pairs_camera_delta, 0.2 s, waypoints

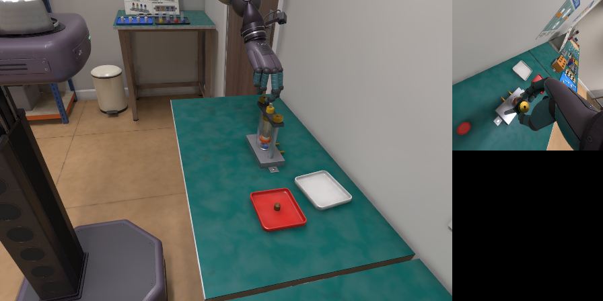R 107 -155 766, -6 79 61, 49 55 -68, 32, tips 15 23 124, 24 71 125, 6 71 125, -10 40 66, -21 39 59. Base. Camera 485, 5 -81 -59

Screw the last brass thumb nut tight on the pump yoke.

position x=-1 y=+1 z=-2 rotation rx=+0.7 ry=-24.0 rz=-19.0 thumb thumb_x=+0 thumb_y=+0 thumb_z=+0 middle middle_x=+0 middle_y=+0 middle_z=+0 ring ring_x=+0 ring_y=+1 ring_z=-1 little little_x=+0 little_y=+0 little_z=-1 | base forward=+0 left=+0 turn_left=+0.0
